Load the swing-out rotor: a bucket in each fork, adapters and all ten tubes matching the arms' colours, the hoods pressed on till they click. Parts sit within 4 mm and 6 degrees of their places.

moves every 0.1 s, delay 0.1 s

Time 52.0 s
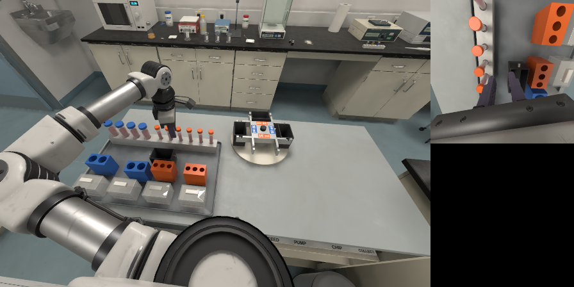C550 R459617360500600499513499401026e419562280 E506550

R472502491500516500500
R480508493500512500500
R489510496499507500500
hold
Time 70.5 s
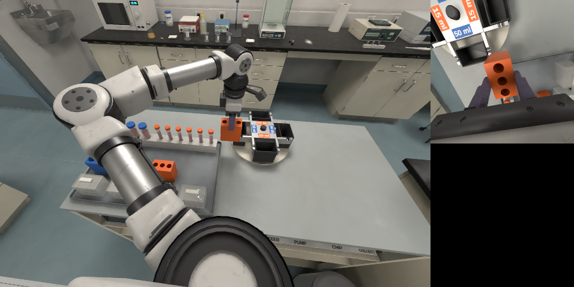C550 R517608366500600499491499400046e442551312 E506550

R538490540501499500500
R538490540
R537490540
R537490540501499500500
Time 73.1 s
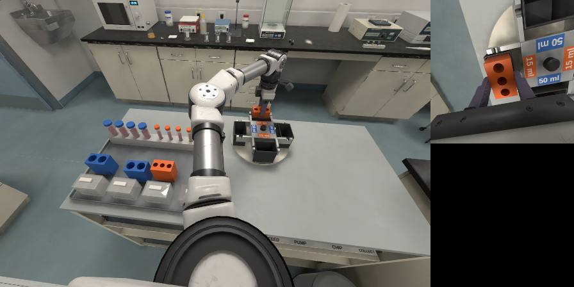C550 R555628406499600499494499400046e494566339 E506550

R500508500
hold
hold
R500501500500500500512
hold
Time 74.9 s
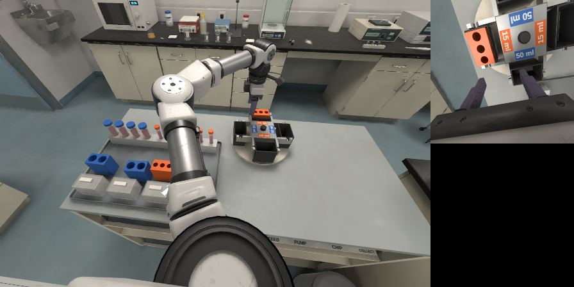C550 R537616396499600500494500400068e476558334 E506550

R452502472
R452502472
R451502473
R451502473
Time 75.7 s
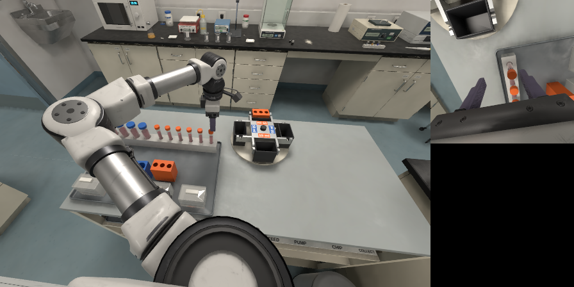C550 R496617372499600500494500400068e437556308 E506550

R451501473
R451502473
R452502473
R452502472
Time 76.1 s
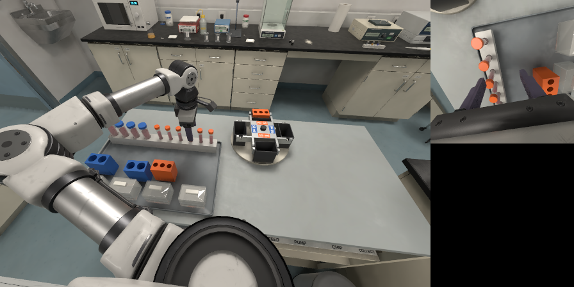C550 R475617361500600500494500400068e424556290 E506550

R452502472
R452502473
R452502473
R452501472
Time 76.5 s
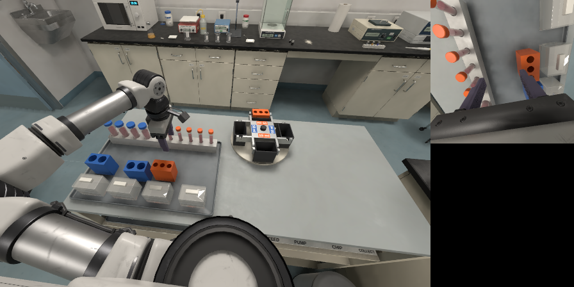C550 R455618349500600500494500400068e416557270 E506550

R452501472
R453503473
R455507475
R465514480
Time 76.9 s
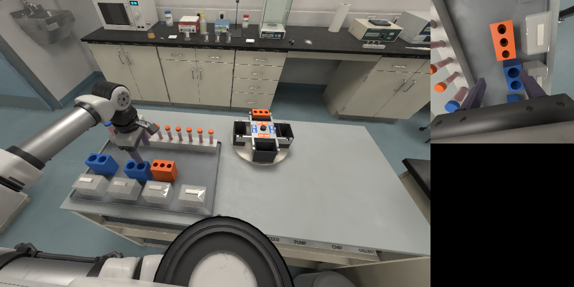C550 R435619337500600499494499400068e414559252 E506550

R480521488
R492519495
R497510499
hold
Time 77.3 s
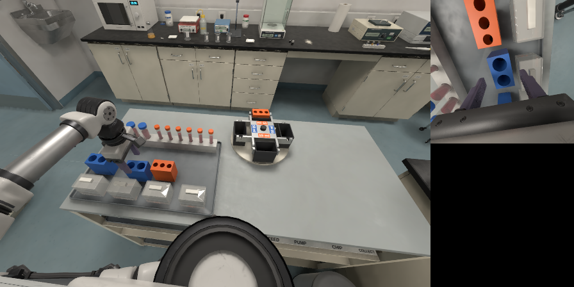C550 R427626333500600499494499400068e413564244 E506550

R500499500500499500500
hold
hold
R501508501
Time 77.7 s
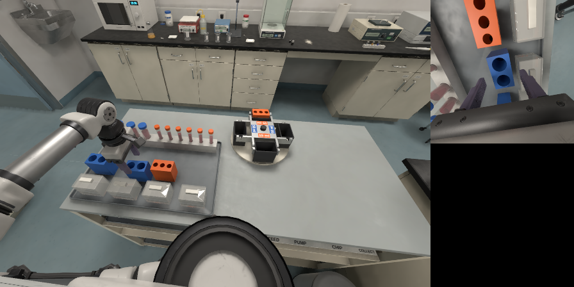C550 R427626333500600499495499400068e413564244 E506550

R502516501
R502518501
R501515500
R500509500
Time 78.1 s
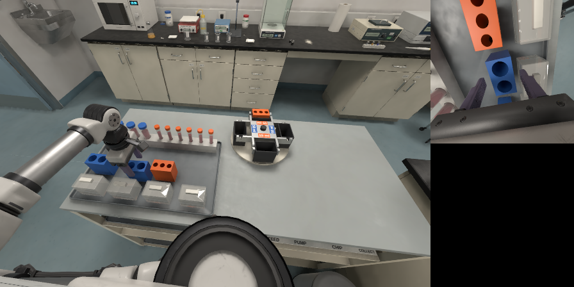C550 R428632333500600499495499400068e413566244 E506550

hold
hold
R500500500500500501460
R500500500500500501460
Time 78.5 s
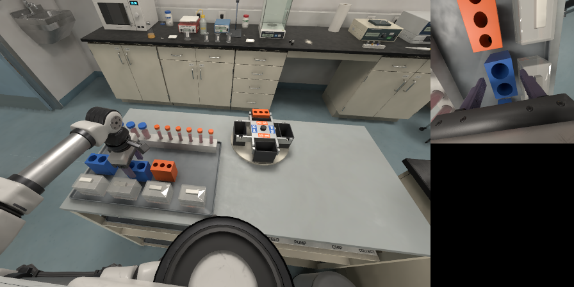C550 R428634333500600499495499400068e413567245 E506550

R501500500500500500460
hold
R500500500500500500460
R500500500500500500490
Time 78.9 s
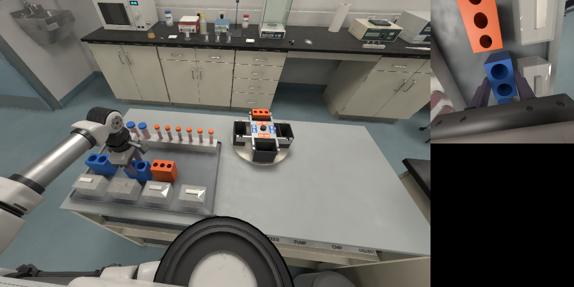C550 R428634333500600499495499400046e413567245 E506550

R500500500500500500490
R500500500500500500490
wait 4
R500486500
R500472500e501491498
R500464500e502486499
R501463500
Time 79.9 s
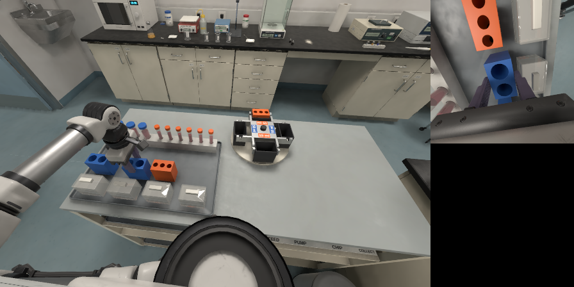C550 R428628333499600499495499400046e413565244 E506550

R501463501
R503464501
R509466503500499500500
R517470506500497500500
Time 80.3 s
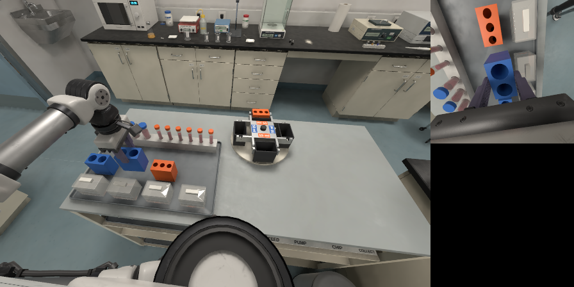C550 R428613333500600499495499400046e414557244 E506550

R530477510500492500500
R541484513500486500500
R549492515500484500500
R552497516500484499500
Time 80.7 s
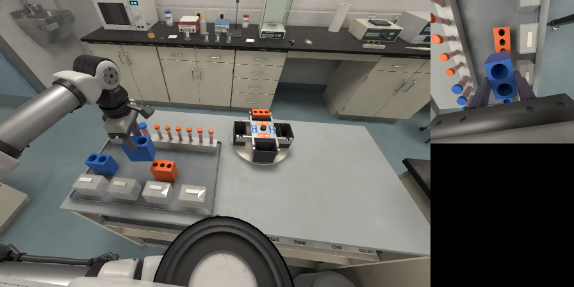C550 R440602337499600499507499400046e416550251 E506550

R553500517501484499500
R553500516500484500500e507495537
R553500516500485500500e508502542
R554500517500485499500e512499543
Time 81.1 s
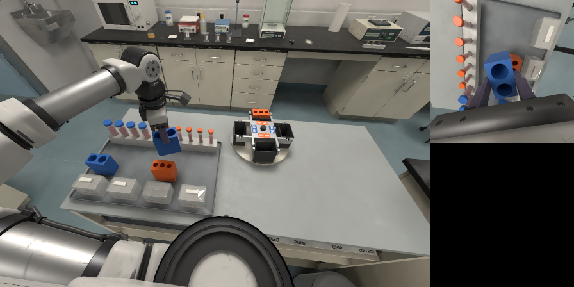C550 R462602344499600499530499405046e419545266 E506550

R553500517501484499500e514501543
R553500516501484500500e516504545
R553500516500484500500e521500545
R553500516500484500500e526495543
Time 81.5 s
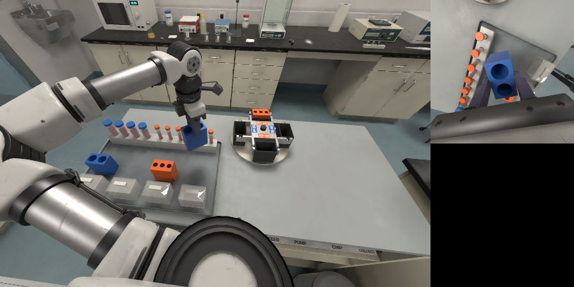C550 R485602351499600500551500414046e425546285 E506550

R553500516500484500500e526504544
R553500516500485499500e529506543
R553500516500485499500e533499539
R553499516501484500500
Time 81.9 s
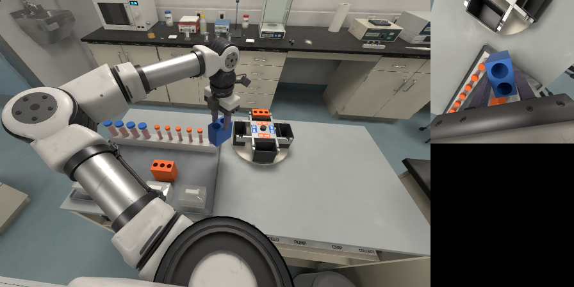C550 R508603358499600499570500428046e436547304 E506550

R553499516501484500500
R553500516500484500500e540509535
R553500516500484500500e542513534
R552501516500485500500
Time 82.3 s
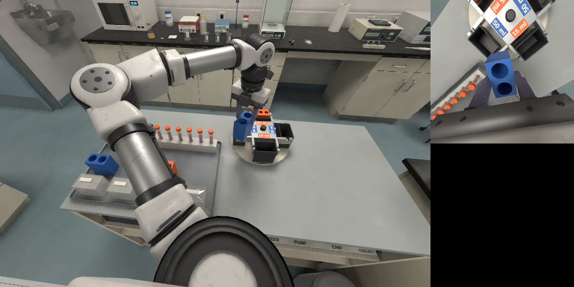C549 R530602365499600499585500447046e453546319 E506550

R552499516501485500500
R553499515501484500500
R553500516501484500500
R552501516501485499500
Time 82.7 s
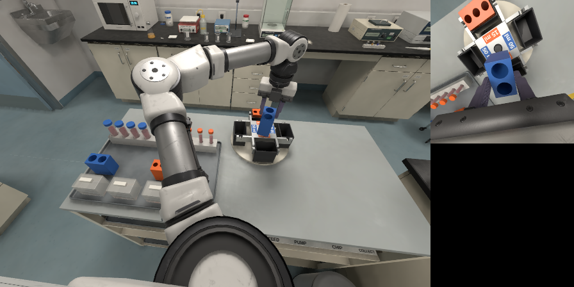C549 R553603372499600499595501468046e474547330 E506550

R549503515501485499500
R543507514500485500500
R529515510500491500500
R515520505501497500500
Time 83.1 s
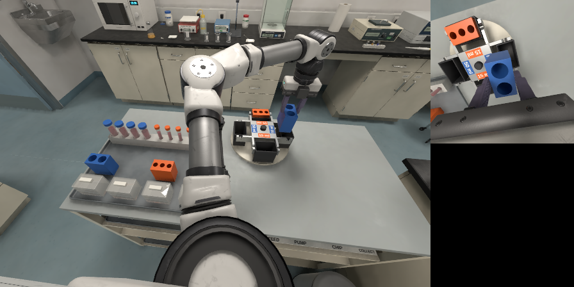C550 R574605378499600499600501490046e496549335 E506550

R504515502
hold
hold
hold
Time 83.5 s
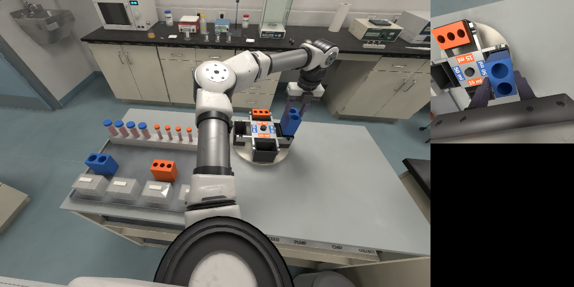C550 R578611379499600499600501493046e499552336 E506550

R499503501
R499508501
R500513501
R500515500
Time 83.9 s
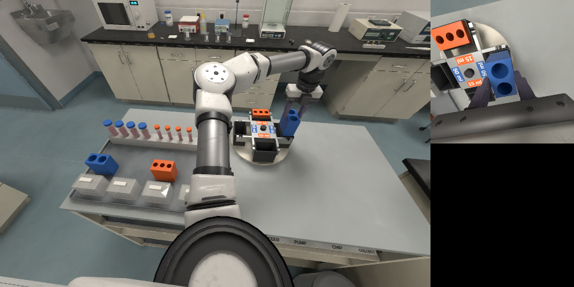C550 R578613380499600499600501493046e499553337 E506550

R500519500
R500523500
R500526500
R499525500
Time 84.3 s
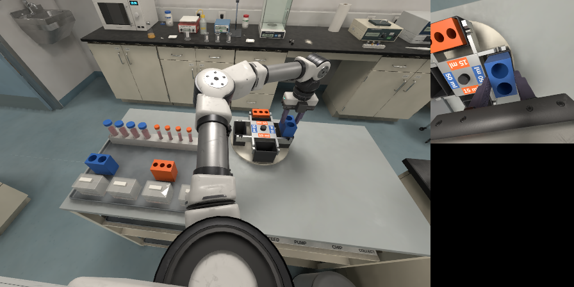C550 R578620380499600499600501493046e499556338 E506550

R500520500
R500514500
R500506500
hold
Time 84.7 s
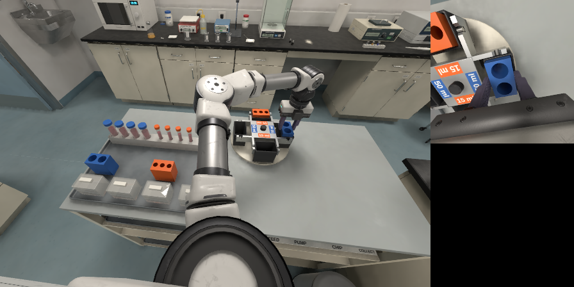C550 R578630380499600499600501493046e499561338 E506550

hold
R500501500499500500512
hold
hold
hold
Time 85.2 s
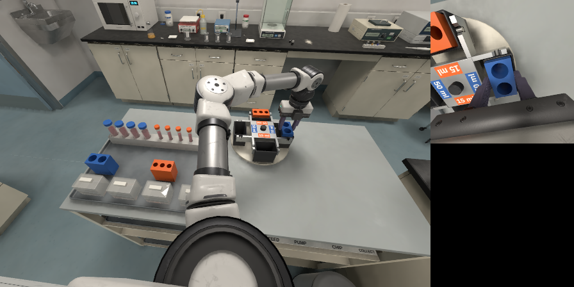C549 R578630380499600499600501493046e499561339 E506550

hold
hold
R498492499
R495480498
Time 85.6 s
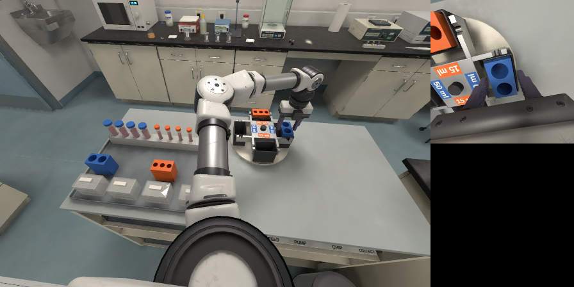C550 R578630380499600498600501493058e499561339 E506550

R486475495500503500510
R475480491501509500500
R464489487500515500500
R455497484500518500500
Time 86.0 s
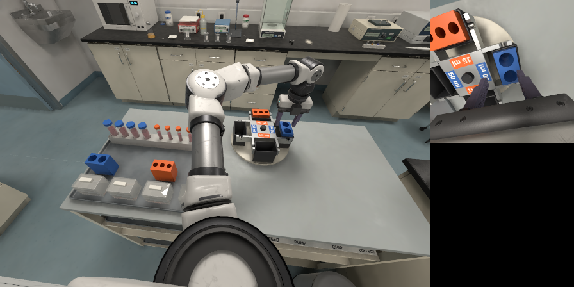C549 R572622377499600499599501487058e492556337 E506550

R450501482500519500500
R448503482499519500500
R448503482499519500500
R448503481499519500500
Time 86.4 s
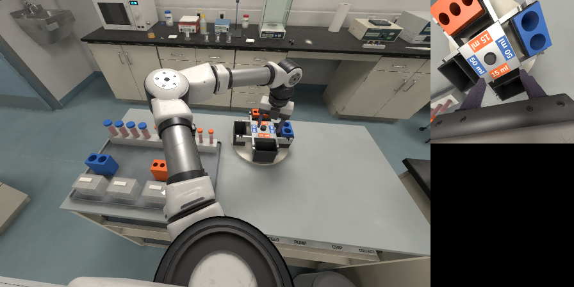C550 R552621370499600499592500461068e471554331 E506550

R448503481500519500500
R448503481500519500500e454506472
R448503481499519500500
R448503482499519500500
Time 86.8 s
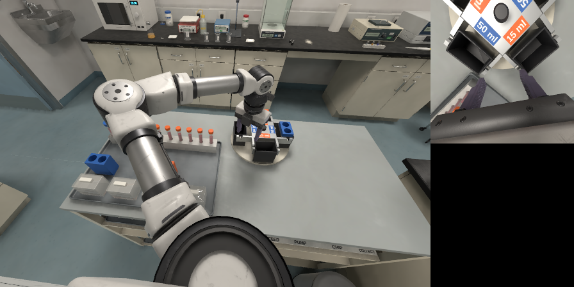C550 R530622362500600500577500437068e450555320 E506550

R448503482500519501500
R448503481500519501500
R448503481499519500500
R448503481499518500500
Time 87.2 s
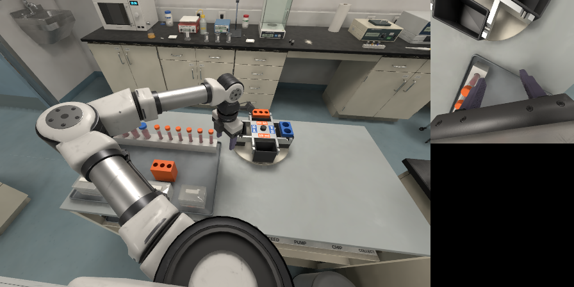C550 R510624355500600500559500419068e433557304 E506550

R448503481500518501500
R448502481500519501500
R448502481499519500500
R448503481499519500500
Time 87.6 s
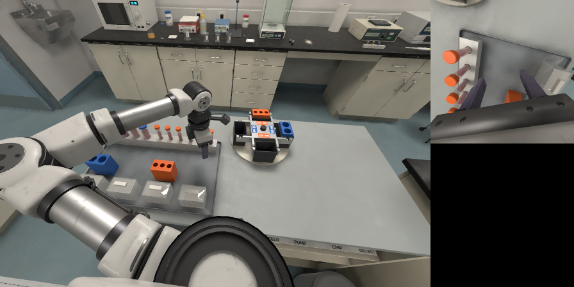C550 R485625346500600500531500405068e420560284 E506550

R448503481500519500500
R448503481500519500500
R453502483500517501500
R462502486500514501500
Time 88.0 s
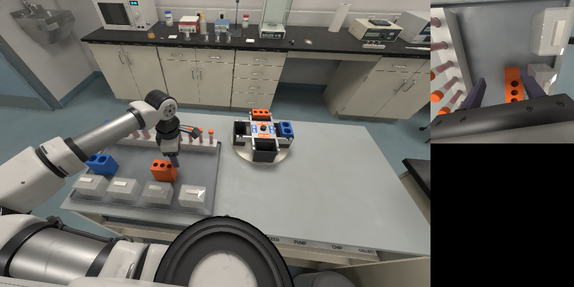C550 R463626337500600499504499400068e414564262 E506550

R476501491500510500500
R489501496
hold
hold
